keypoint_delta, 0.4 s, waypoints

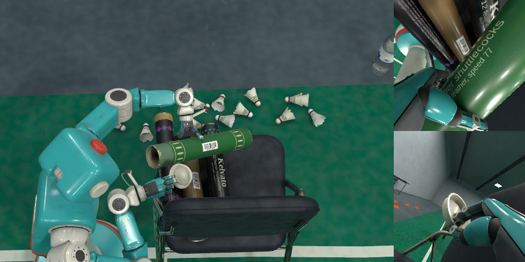R -36 1332 558, 69 54 48, 63 -77 -5, 0, tips 10 25 81, 15 33 82, 4 34 83, -6 28 38, -15 27 35. L 36 1447 714, 50 3 -86, 42 -88 22, 63, tips 9 8 81, 14 -69 82, 3 -66 83, -8 -66 81, -18 -71 66. Camera 2087, 2 88 47, 100 -2 0

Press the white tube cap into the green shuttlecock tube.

R500500500t500509496i499496498m500495497r500499500l500499500 L511528458537489551552455520t499472502i500512502m500509500r501506501
